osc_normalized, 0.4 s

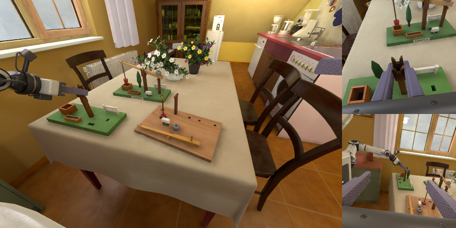R 373 -114 356, -1 100 -7, 100 1 0, 128. L 466 600 154, 82 10 -56, 12 -99 0, 22. Base. Camera 149 33 418, 74 32 -60, 40 -92 0

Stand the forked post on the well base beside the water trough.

[0.000, 0.000, 0.000, 0.000, 0.000, 0.000, -1.00, 0.001, -0.001, -0.022, 0.000, 0.000, 0.000, 1.00, 0.000, 0.000, 0.000]
